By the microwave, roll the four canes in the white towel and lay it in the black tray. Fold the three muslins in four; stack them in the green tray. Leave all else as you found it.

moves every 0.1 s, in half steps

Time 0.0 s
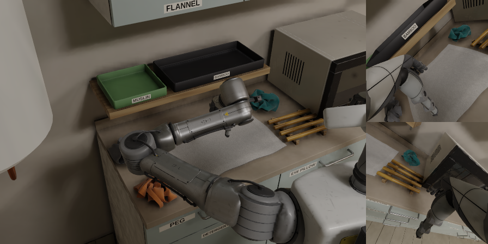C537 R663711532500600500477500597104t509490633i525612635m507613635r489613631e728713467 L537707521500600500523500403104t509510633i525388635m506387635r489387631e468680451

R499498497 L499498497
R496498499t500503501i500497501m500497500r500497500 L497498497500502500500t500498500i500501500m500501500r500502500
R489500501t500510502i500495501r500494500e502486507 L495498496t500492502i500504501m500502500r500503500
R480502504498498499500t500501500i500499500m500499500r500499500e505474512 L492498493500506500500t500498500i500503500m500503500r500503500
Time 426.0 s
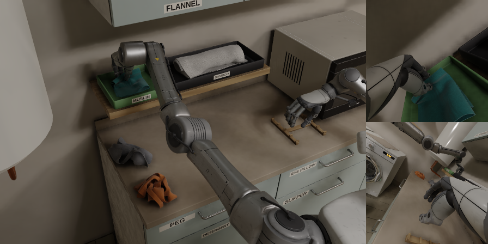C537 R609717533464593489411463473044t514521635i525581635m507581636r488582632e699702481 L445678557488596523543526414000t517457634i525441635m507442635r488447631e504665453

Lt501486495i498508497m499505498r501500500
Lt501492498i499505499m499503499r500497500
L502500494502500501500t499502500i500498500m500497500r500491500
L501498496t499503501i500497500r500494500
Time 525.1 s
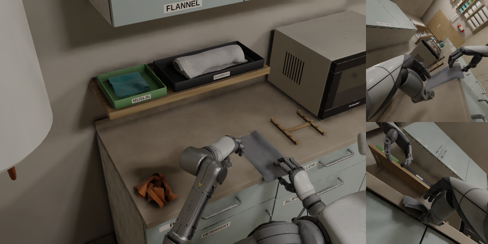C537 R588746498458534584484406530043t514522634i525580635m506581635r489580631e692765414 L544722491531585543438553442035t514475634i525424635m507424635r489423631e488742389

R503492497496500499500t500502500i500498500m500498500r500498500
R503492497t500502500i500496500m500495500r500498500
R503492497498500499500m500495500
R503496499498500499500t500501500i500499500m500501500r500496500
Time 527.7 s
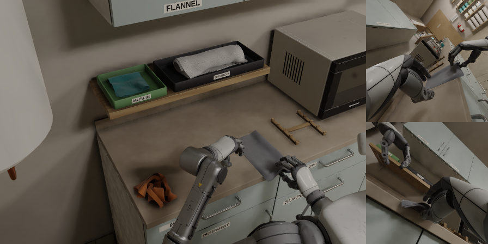C537 R589742496459541582481409536025t516532634i525572635m506573635r489571631e689767408 L544722491531585543438553442035t514475634i525424635m507424635r489423631e488742389

R497498510496500499500t499497501i500501501r500502500
R497498510496500499500t500501500i500501500r500499500
R498500508t500498500i500501500m500498500r500502500
R499500504
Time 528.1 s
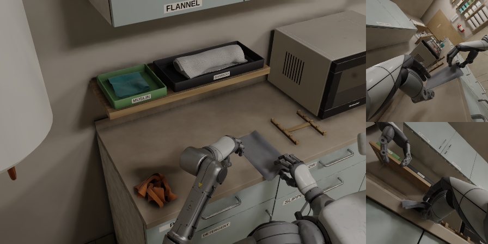C537 R588742498460543581480410538025t515531634i525572635m506573635r489571631e687767410 L544722491531585543438553442035t514475634i525424635m507424635r489423631e488742389

R499498502i500499500
hold
R503498499
hold
Rm500501500
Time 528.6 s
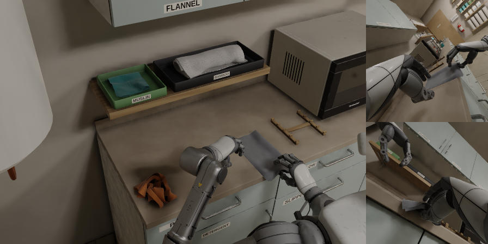C537 R588742499460543581480410538026t515530634i525572635m506571635r489572631e687767410 L544722491531585543438553442035t514475634i525424635m507424635r489423631e488742389

R503498497504500501500
R504500495507500504500t500499500i500501500
R504502493515500507500
R507504490522500511500r500501500
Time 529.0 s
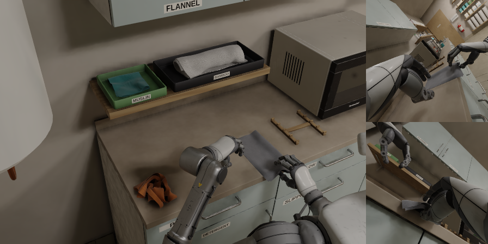C537 R588742498459536584483407532027t515529634i525572635m506572635r489573631e689767410 L544722491531585543438553442035t514475634i525424635m507424635r489423631e488742389

R508504488527500513500
R509504486531500516500m500501500
R507504485532498517500
R506504487532498517500t500499500i500501500
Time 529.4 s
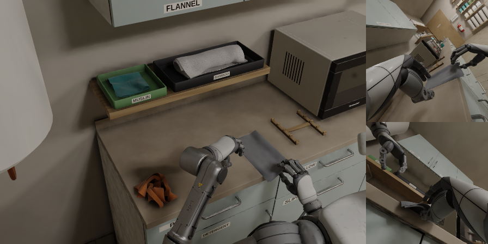C537 R590742495456512589495401510028t515529634i525572635m506573635r489573631e695763419 L544722491531585543438553442035t514475634i525424635m507424635r489423631e488742389

R506504487531498514500
R506504489527500513500r500501500
R504502493520500511500
R502500494515500507500
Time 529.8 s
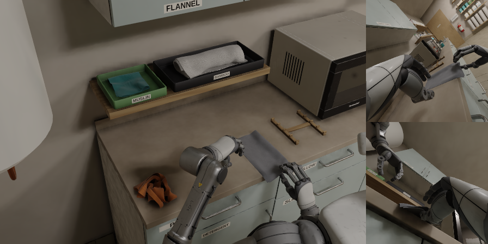C537 R590742494455493589503400494029t515528634i525573635m506573635r489574631e694761425 L544722491531585543438553442035t514475634i525424635m507424635r489423631e488742389

R501500498510500503500
R499500502506500502500t500501500i500499500m500499500r500499500
R501498504503500503500t500503500r500496500
R498498508t501508499i500497500m500498500r500495500
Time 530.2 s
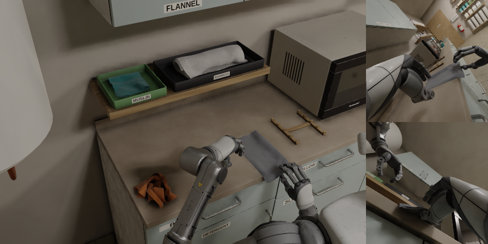C537 R590742494455487589505401489027t515530634i525573635m506572635r489572631e693761427 L544722491531585543438553442035t514475634i525424635m507424635r489423631e488742389

R498498508502500501500t500501500i500501500m500501500r500499500
R498498508502500501500t500504499i500498500m500499500r500497500
R498498506502500501500t499497500i500500501r500502500
R499498504i500499500m500499500
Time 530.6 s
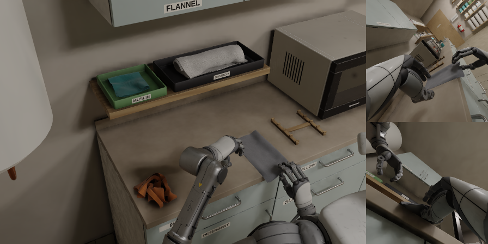C537 R589742496455486588506401487023t516532633i525571636m506572635r489571631e692761429 L544722491531585543438553442035t514475634i525424635m507424635r489423631e488742389

Rt499497501
hold
hold
hold
R502500501494500498500t501504500i500498500m500497500r500496500
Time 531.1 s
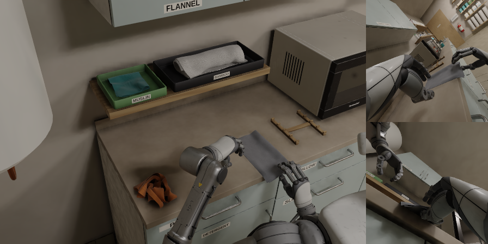C537 R589742496455486588505401488026t515530634i525571635m506571635r489572631e692761429 L544722491531585543438553442035t514475634i525424635m507424635r489423631e488742389

R502502501489500494500t500503499i500499500m500500501r500495500e505506485
R502506501482500492500t501508498i500497499m500499499r500495500
R501508503478500489500t500502500i500499500m500498500r500499500
R501506504480500489500t500502501i500497501m500495500r500497500
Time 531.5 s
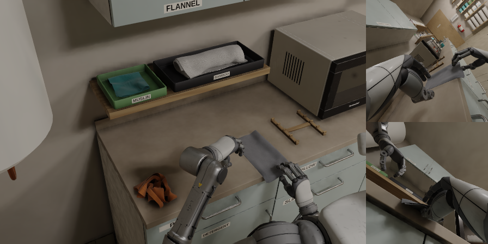C537 R589744497455499589500400499018t516536633i525569635m506570635r489567631e694762425 L544722491531585543438553442035t514475634i525424635m507424635r489423631e488742389

R501504503485500493500i500498501m500496501r500495500
Rt500503500i500496500m500495500
R503500499498500499500t501505500i500494500m500495500r500495500
Rt501505500m500495500r500495500
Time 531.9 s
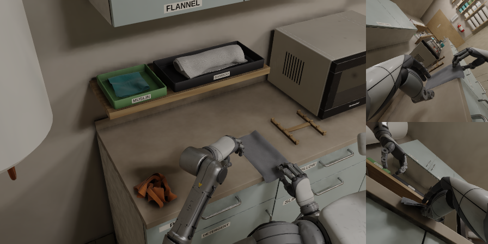C537 R589745498455507589497400506011t516537634i525565636m506564635r489562631e694762423 L544722491531585543438553442035t514475634i525424635m507424635r489423631e488742389

Rt501504500i500495500m500495500r500495500
Rt501504500i500494500m500495500r500495500
Rt501504500i500494500m500495500r500495500
Rt501504500i500494500m500495500r500494500
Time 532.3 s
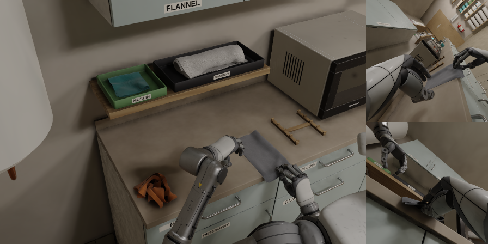C537 R589745498455507589497400506002t517541635i525558636m506558636r489555632e694762423 L544722491531585543438553442035t514475634i525424635m507424635r489423631e488742389

Rt501506500i500493499m500494500
Rt501503499i500493498m500493499
Rt501511497i498492498m500496498
R501498498t502519494i497489496m499493496
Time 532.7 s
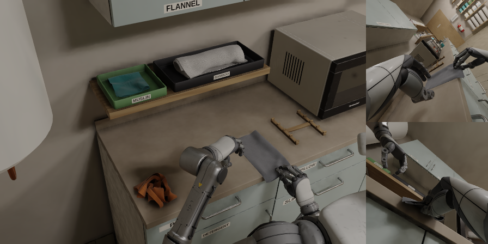C537 R589745498455507589497400506000t517539636i526555636m507556637r489552632e694762423 L544722491531585543438553442035t514475634i525424635m507424635r489423631e488742389

Rt503525492i496487495m499492496
Rt503525491
R500498500t503524491m500491495
Rt503524491
R501500498t503524491
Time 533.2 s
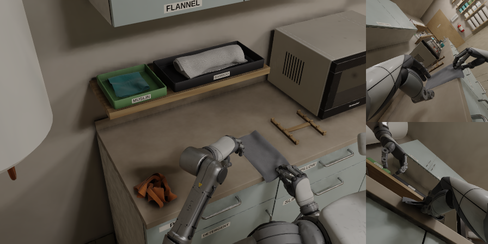C537 R589745498455507589497400506000t517540636i525554636m507557637r489552632e694762423 L544722491531585543438553442035t514475634i525424635m507424635r489423631e488742389

Rt503524491
R501498498t503524491
Rt503524491
Rt503524491
Rt503524491
Rt503524491e495504490
